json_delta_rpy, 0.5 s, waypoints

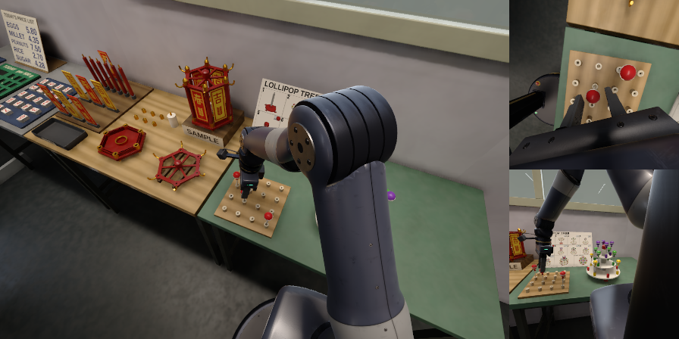R 370 392 108, -8 14 -99, 88 48 -1, 41. Base. Camera 8 187 757, 55 26 -80, 42 -91 0

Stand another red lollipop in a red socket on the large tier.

{"arm": {"position": {"x": 0.4, "y": -0.6, "z": -14.0}, "rotation": {"roll": 0.4, "pitch": 0.2, "yaw": 0.0}, "grip": 0.18}, "base": {"forward": 0.1, "left": 0.1, "turn_left": 0.0}}
